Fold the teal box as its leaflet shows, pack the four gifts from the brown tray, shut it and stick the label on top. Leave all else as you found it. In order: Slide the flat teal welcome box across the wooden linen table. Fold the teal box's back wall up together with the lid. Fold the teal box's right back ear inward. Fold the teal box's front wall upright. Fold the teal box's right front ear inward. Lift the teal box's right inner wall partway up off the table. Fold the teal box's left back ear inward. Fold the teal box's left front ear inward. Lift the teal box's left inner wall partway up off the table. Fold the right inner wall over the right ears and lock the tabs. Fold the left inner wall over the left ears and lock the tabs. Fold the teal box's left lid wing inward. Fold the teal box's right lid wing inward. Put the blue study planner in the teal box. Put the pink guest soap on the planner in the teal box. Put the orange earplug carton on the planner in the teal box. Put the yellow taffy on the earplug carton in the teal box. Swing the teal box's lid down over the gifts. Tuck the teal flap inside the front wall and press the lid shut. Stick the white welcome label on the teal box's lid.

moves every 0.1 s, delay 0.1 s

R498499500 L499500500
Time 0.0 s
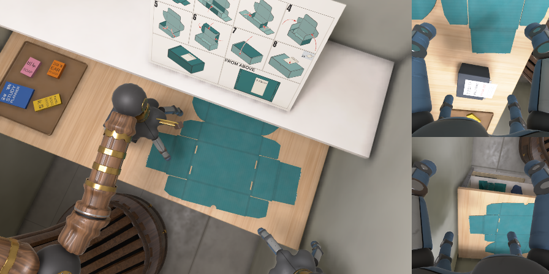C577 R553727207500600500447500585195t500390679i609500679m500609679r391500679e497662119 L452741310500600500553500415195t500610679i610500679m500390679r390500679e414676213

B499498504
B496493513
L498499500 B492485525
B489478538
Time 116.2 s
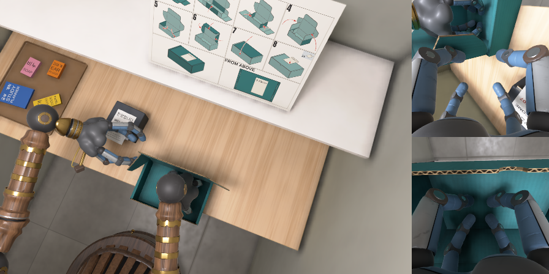C577 R476778261502600502461499592039t500470676i529501676m500528676r472500676e468706156 L438748293577560480441556442086t500553679i549499678m500447679r447500679e357704207

L522501487499504497500
Rt500499501i501499501m500501500r499500500 L514500494i508501502
Ri502499502m500502501r498500501 Li507499502
Rt500498502
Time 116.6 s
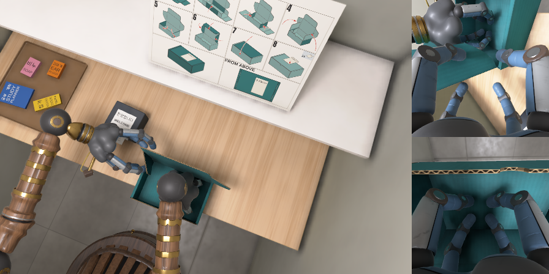C577 R476778261502600501461500592038t500470676i528501676m500527676r472500676e468706156 L445748288579556475440558445086t500553679i552503679m500447679r447500679e359703207

Rt500499502 Li504497501
L501499500501500499500t500497500i499497500m500503500r503500500
Ri503499501m500502501 L505499498505501498500t500492500i491497500m500508500r508500500
Rt500498502i504499502m500503502r497500501 L510499495508501498500t500488500i487498500m500512500r512500500
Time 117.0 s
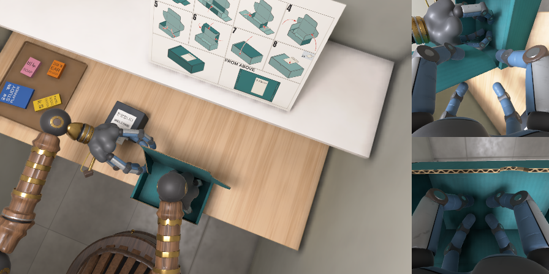C577 R476778261502600501461500592039t500470676i528501676m500528676r472500677e469706156 L445748288579556475441559445085t500552679i555502679m500448679r447500679e359704207

Rm500504502 L514497493506501498500t500488500i487499500m500512500r513500500
Rt500497502i505499502r496500501 L516495494502500499500t500487500i487499500m500513500r513500500
Rm500505502 L514494495496498501500t500487500i487499500m500513500r513500500
Rr496500501 L510493497492497503500t500487500i488499500m500513500r513500500
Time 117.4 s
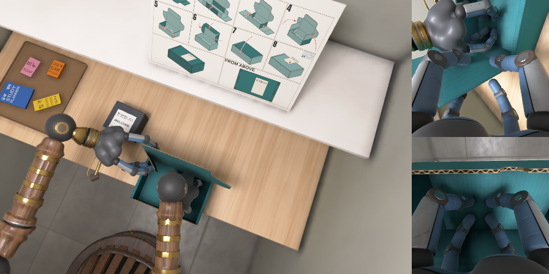C577 R476778261502600501461500592039t500470676i528501676m500528677r470500677e469706156 L451746286580556478441564450053t500535679i538501679m500463679r463500679e358704204

Ri505499502 L507493499492497503500t500487500i487499500m501500500r513500500
L506494501494498502500t500488499i486498499m501497499r504500499
R496507499r498500501 L505495502t500494499i487498499r499500498
R494506498501499501500i504500502m500504501r499500501 L504496503t500496500i492498499
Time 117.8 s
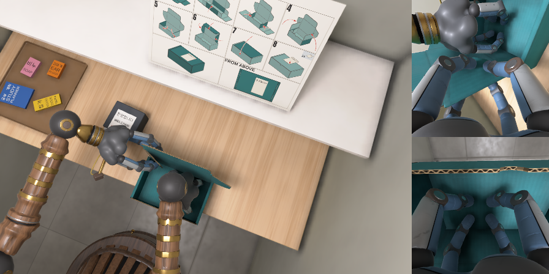C577 R476778261502600501461500592040t500469676i529500676m500529677r469500677e468706156 L454744286579556475441556442033t500519679i524502680m500467679r471500680e361703206

R492506497t500498502i503500502m500503501 L502497502t500499499i496498497m500503499r506500498
R491505497501499501500 L500498501t500494497i491499494m500512496r515500495
R494504502501499501500 L500499505t500488493i483498489m500520491r524500490
R498505509i504499501m500502501 L502499511t500485491i477498486m500524488r527501486
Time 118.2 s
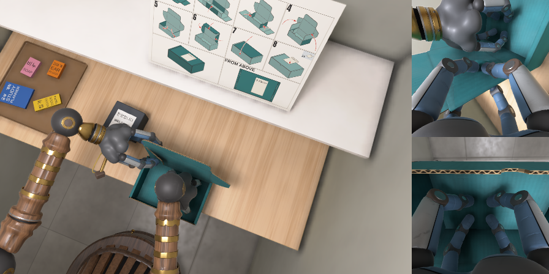C577 R474778261502600501460500591041t500470677i529501677m500530677r468500678e468706156 L455743287579556475441556442022t500515677i517502677m500473676r476499678e362703207

R502505517t500497501m500502501 L503499517500499500500i483499489m500516491r521501488
R503505521501499501500m500503501r499500500 L504499521i483499490m501512494
R504505522t500497502i504500502r498500501 L505499522r518502490
R504504521i503500502m500502501r499501501 L505499521
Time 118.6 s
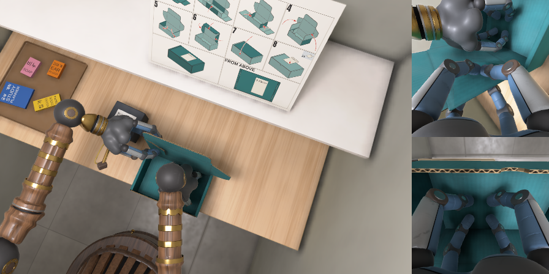C577 R475778269502600501459500591042t500469677i530500676m500530677r468499677e473704163 L457743295579556475441556441011t500511675i513502675m499481673r482499675e365700214

R503504518t500499501i501500501m500500501r501501500 L504499518e513489517
R502505515t500498501m500500501 L503499515
R501507508i502500501m500501501r500501500 L502499508
R499508502t500498501m500502501r499500500
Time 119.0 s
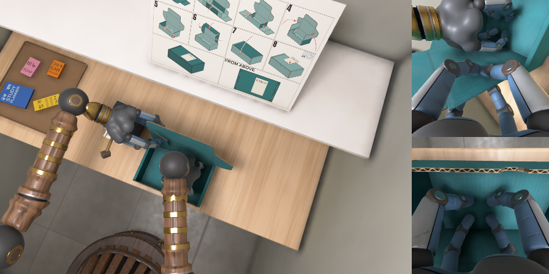C577 R477778277502600501459500591042t500469677i530500677m500530677r469500678e478700171 L459743303579556474441556441011t500511675i512502675m499481673r482499676e370695221

R499509499i503500502m500503501r498500501 Lm502511494r518503490
L499499500500499500500
Rm500502501r499500501
Ri502500501 Lr518504489
Rr500500501 Lt500491495i487498492m501509495r515503492
